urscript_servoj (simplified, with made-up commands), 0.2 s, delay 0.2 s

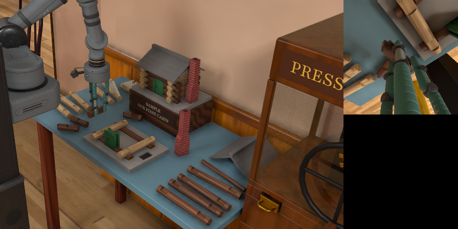R joints -73 96 45 125 -4 12 -28, 388 32 99, 0 -1 -100, 7 -100 1, 39. Torso joints 862. Base. Camera -585 -1221 997, 65 57 -50, 69 -73 7
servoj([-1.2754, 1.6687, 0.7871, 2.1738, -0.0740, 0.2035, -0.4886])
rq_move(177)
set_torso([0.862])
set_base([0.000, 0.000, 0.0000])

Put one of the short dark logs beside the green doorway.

servoj([-1.2658, 1.7639, 0.7228, 2.2260, -0.0812, 0.2149, -0.0703])
rq_move(197)
set_base([0.000, 0.000, -0.0002])
